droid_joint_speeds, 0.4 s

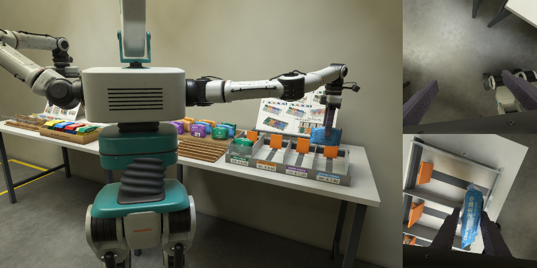R joints 78 120 -73 58 -88 99 56, 48 -786 205, 0 1 -100, -89 45 0, 40. L joints -23 125 35 107 123 -87 34, 396 332 292, 0 0 -100, 0 -100 0, 128. Torso joints 361. Base. Camera -916 -37 531, 93 -19 -30, -20 -98 2

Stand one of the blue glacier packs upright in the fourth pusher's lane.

[0.05, -0.08, 0.03, -0.38, -0.14, 0.02, 0.09, 0.70, 0.00, 0.00, 0.00, 0.01, -0.01, 0.01, 0.00, 0.00, 0.003, 0.000, 0.000, 0.000]
